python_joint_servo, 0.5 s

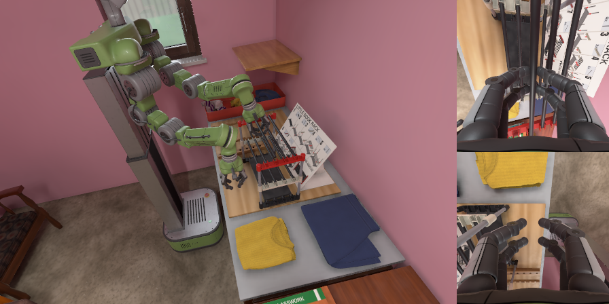R joints 44 -27 83 54 125 141 -100, 359 -465 240, 0 0 -100, -100 -3 0, 18, tips 19 -17 147, 18 17 147, -18 17 146, -18 -17 146. L joints -52 58 9 42 121 124 6, 536 -272 339, 29 5 -95, 96 2 29, 6, tips 18 11 146, 18 -11 146, -18 -11 146, -18 11 146. Torso joints 832. Base. Camera 323 -1078 952, 4 75 -66, 98 -17 -13
right.servo_j([0.763, -0.469, 1.446, 0.939, 2.183, 2.464, -1.750])
right.gripper.move(0.018)
right.move_thumb(0.019, -0.017, 0.147)
right.move_index(0.018, 0.017, 0.147)
right.move_middle(-0.018, 0.017, 0.146)
right.move_ring(-0.018, -0.017, 0.146)
left.servo_j([-0.901, 1.010, 0.159, 0.729, 2.116, 2.166, 0.107])
left.gripper.move(0.006)
left.move_thumb(0.018, 0.011, 0.146)
left.move_index(0.018, -0.011, 0.146)
left.move_middle(-0.018, -0.011, 0.146)
left.move_ring(-0.018, 0.011, 0.146)
torso.move(0.832)
base.move(0.000, 0.000, 0.000)

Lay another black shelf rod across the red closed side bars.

right.move_index(0.018, 0.017, 0.146)
right.move_middle(-0.018, 0.016, 0.146)
left.servo_j([-0.900, 1.024, 0.119, 0.715, 2.158, 2.107, 0.153])
left.gripper.move(0.000)
left.move_thumb(0.018, -0.001, 0.140)
left.move_index(0.018, 0.007, 0.138)
left.move_middle(-0.018, 0.007, 0.138)
left.move_ring(-0.018, -0.008, 0.137)
